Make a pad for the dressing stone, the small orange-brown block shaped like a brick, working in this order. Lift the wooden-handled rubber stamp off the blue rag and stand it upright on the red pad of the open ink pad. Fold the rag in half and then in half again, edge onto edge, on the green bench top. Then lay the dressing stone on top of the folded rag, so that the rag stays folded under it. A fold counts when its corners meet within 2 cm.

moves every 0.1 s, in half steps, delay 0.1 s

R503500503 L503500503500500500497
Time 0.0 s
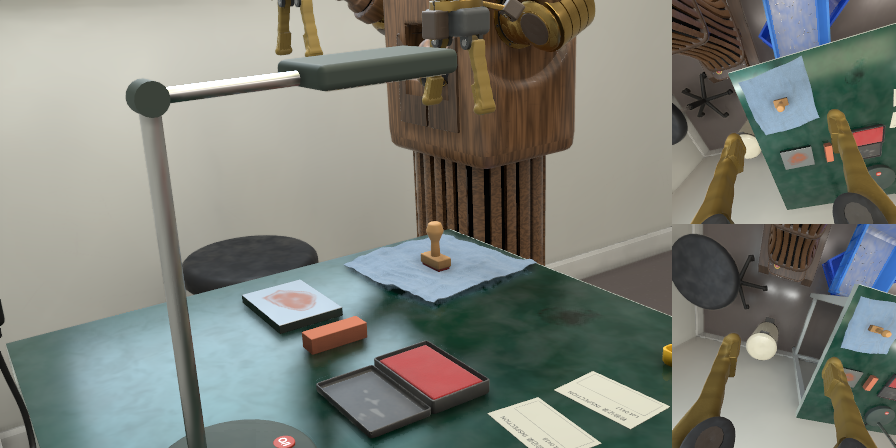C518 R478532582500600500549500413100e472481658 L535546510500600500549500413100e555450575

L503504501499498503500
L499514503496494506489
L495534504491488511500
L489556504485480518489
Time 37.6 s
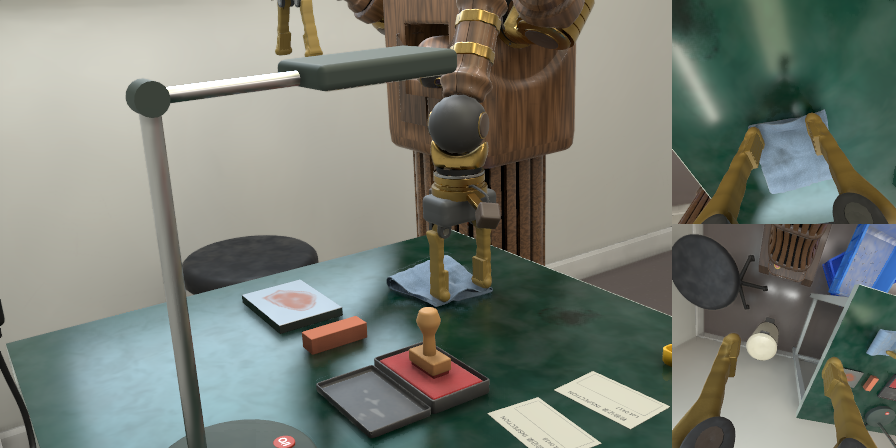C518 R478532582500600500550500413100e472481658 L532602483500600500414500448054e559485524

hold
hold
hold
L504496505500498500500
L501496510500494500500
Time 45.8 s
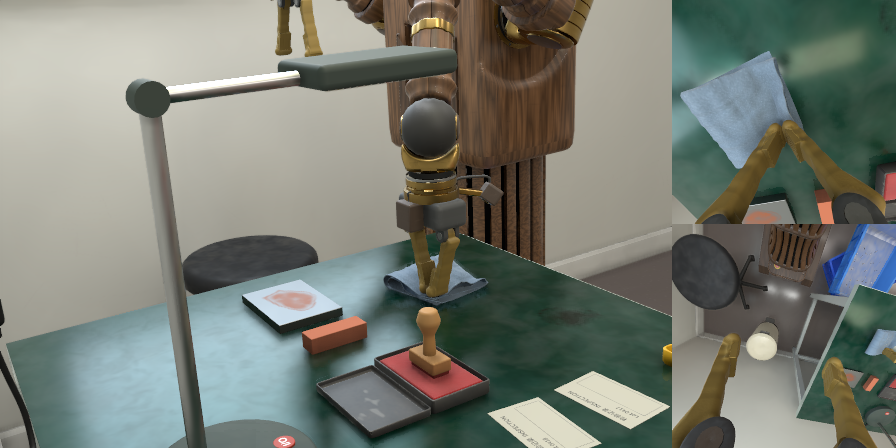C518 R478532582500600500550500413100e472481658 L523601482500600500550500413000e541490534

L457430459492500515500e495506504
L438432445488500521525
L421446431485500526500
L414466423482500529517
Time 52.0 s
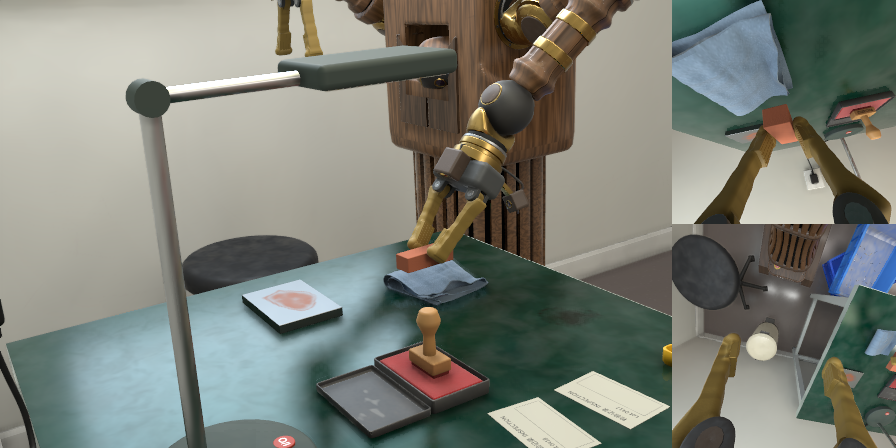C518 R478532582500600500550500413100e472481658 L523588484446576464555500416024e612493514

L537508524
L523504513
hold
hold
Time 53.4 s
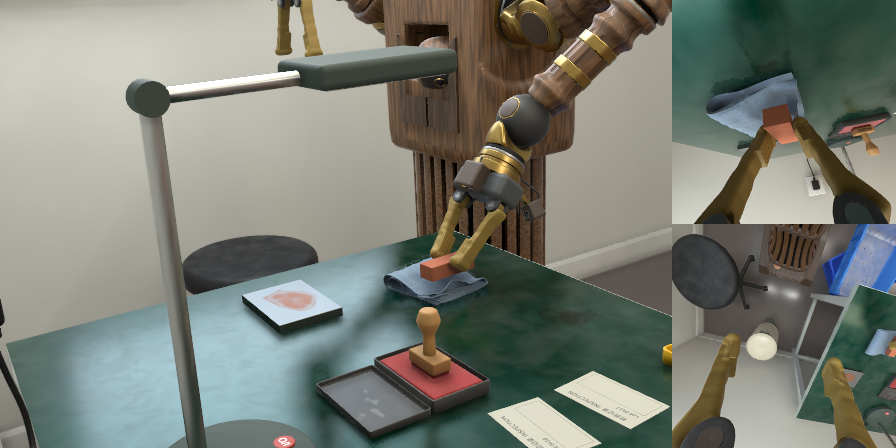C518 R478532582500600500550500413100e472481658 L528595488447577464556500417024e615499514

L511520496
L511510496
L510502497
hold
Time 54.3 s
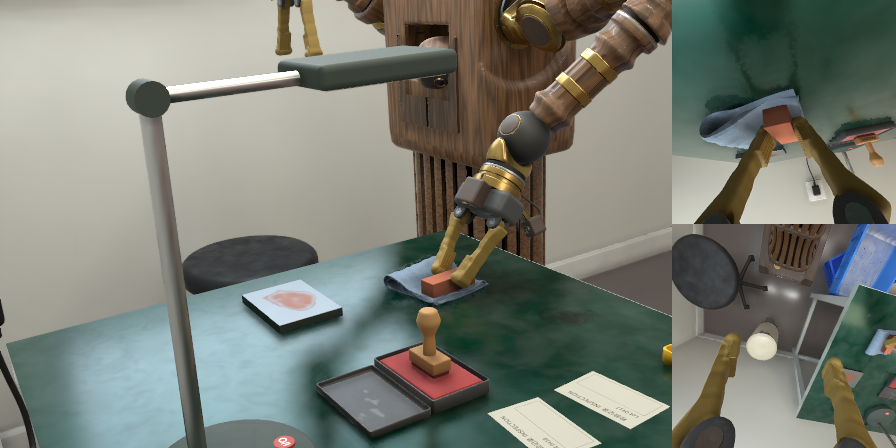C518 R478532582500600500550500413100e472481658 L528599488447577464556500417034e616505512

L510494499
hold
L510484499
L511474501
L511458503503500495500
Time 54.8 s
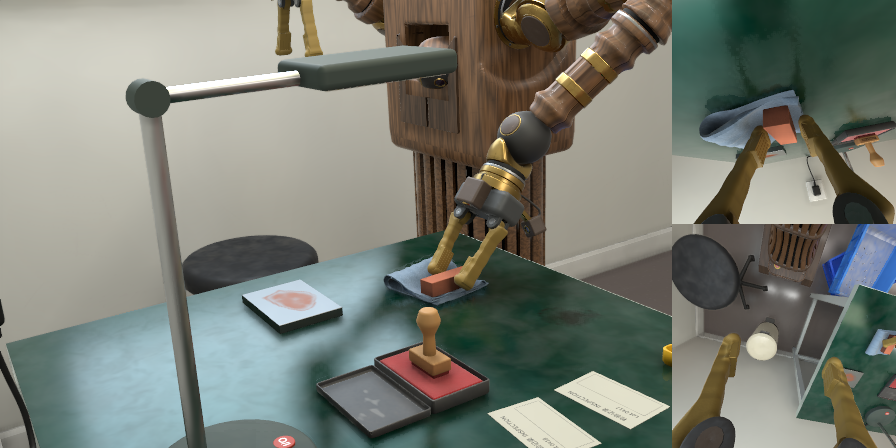C518 R478532582500600500550500413100e472481658 L528599488447577464556500417038e616503512

L512446505507500489500e432414510
L515442508512500479500
L520444510518500471500
L523446513521500468500
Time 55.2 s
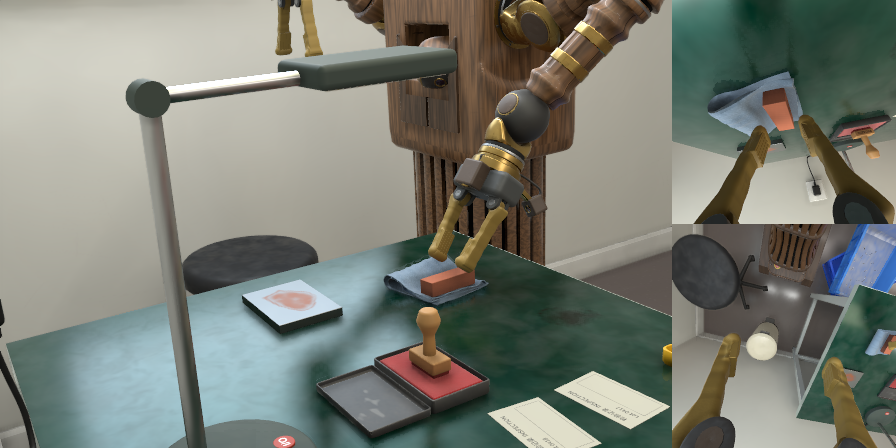C518 R479532582500600500550500413100e472481658 L529591488452582468556500417038e606485516

L523448512522500465500
L520446510523498467500
L518448511521498468500e244442632
L514456510517500474500
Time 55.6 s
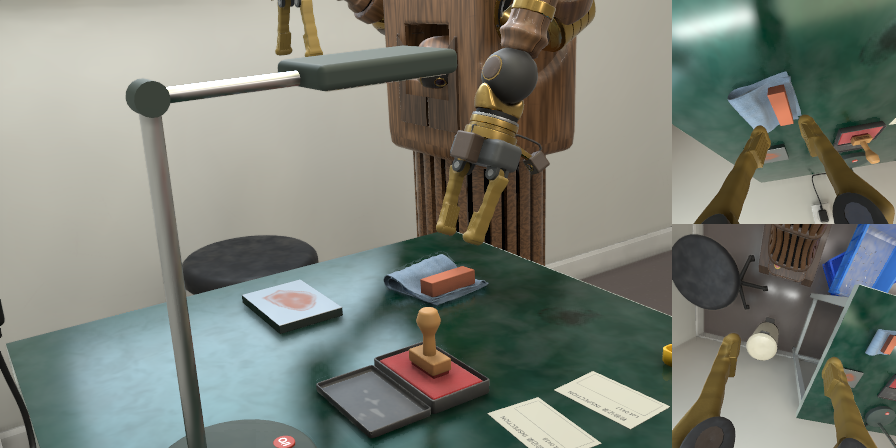C518 R478532582500600500550500413100e472481658 L533583490469593480556501417038e573464534

L514468510512500479500
L512480505508500487500
hold
L506494500
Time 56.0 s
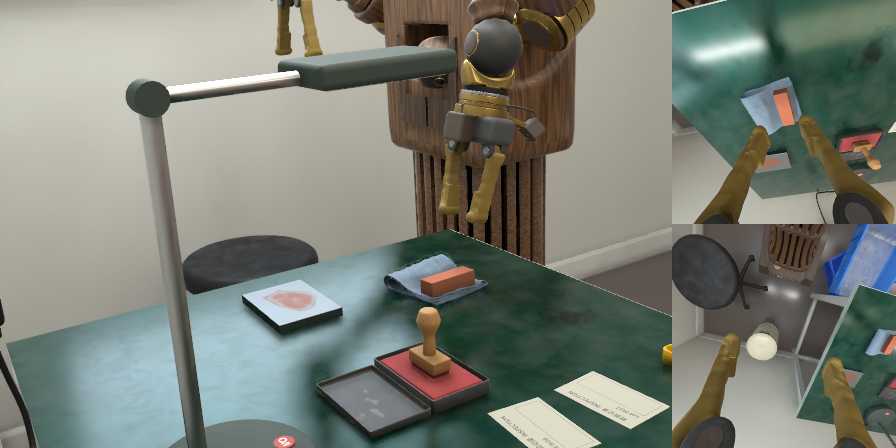C518 R478532582500600500550500413100e472481658 L534578492479597486556500417038e559462543

hold
hold
hold
hold
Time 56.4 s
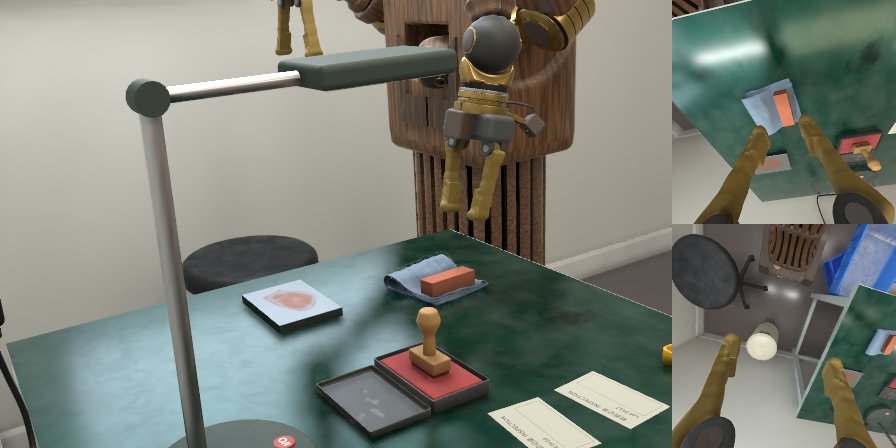C518 R478532582500600500550500413100e472481658 L534578492480597487556500417038e558462544

hold
hold
hold
hold
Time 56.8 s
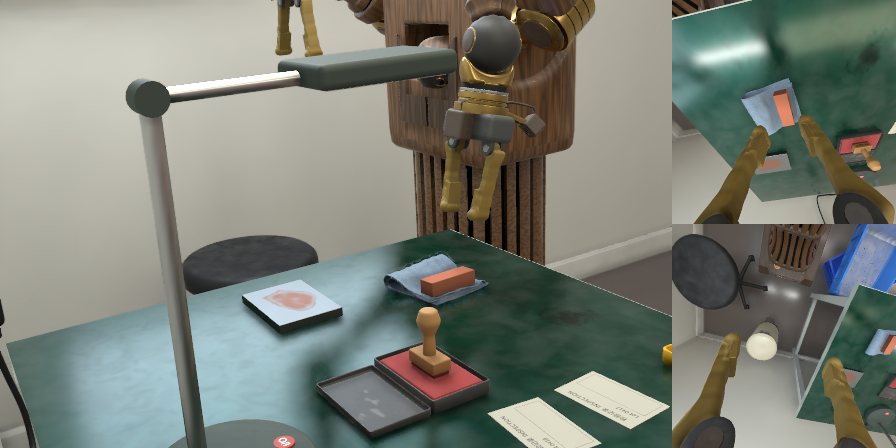C518 R478532582500600500550500413100e472481658 L534578492480597487556500417038e558462544

hold
hold
hold
hold
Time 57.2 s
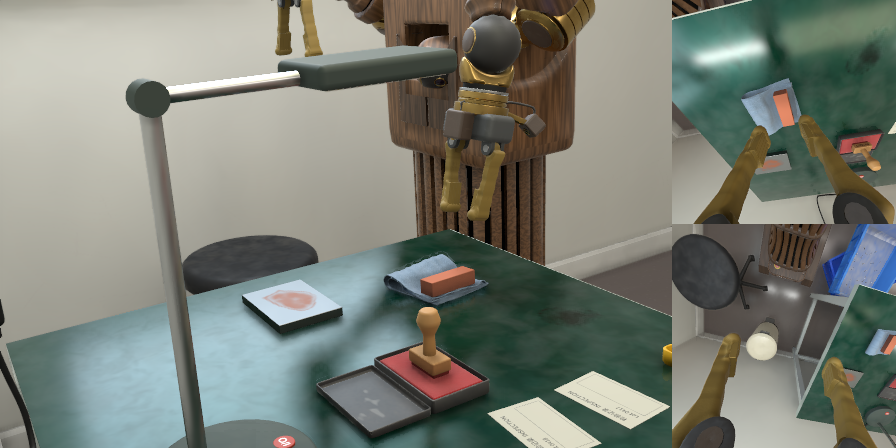C518 R478532582500600500550500413100e472481658 L534578492480597487556500417038e558462544

done
